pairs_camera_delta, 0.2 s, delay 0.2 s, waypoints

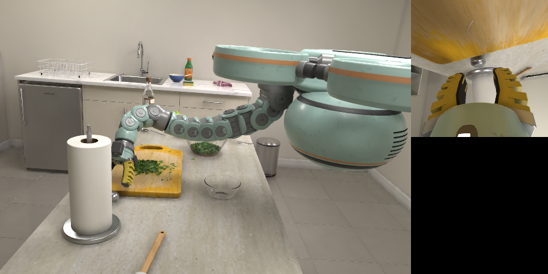R -271 132 1023, -13 90 -42, 99 9 -10, 48. Camera 504, 7 -95 -29

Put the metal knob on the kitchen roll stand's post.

position x=-6 y=+38 z=-8 rotation rx=+0.0 ry=-0.1 rz=-0.1 grip=-1
